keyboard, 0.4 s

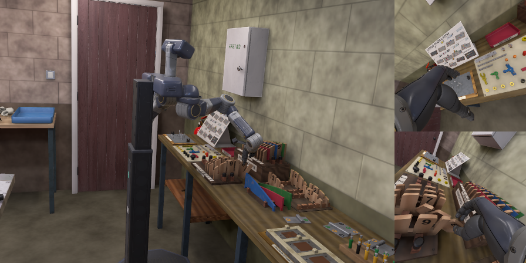R 314 591 1982, -8 95 31, 12 -30 95, 19, tips 15 30 125, 24 64 126, 6 64 126, -10 40 66, -21 39 59. L -152 422 2617, -1 100 0, -83 -1 -55, 96, tips 15 12 123, 21 -106 124, 4 -106 125, -13 -107 122, -28 -104 102. Base. Camera 710, 2 22 98, 100 -7 0

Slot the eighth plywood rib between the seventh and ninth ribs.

R> f8 w3
